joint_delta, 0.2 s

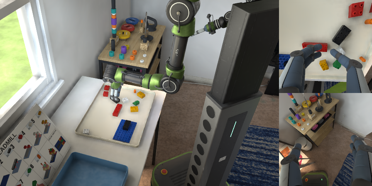R joints 25 -10 126 55 -92 62, 512 -273 327, 72 1 -69, 1 -100 0, 126, tips 0 -75 146, 12 74 147, -12 74 147. L joints 41 -5 93 39 -85 92, 388 400 83, -1 1 -100, 71 -70 -1, 22, tips 0 21 145, 12 -18 146, -12 -18 146. Torso joints 795. Base. Camera -812 876 1166, 69 -36 -63, -44 -90 4

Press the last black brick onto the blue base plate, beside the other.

R501499501500500500500 L470544438496464420522t500510501i500488501m500488501
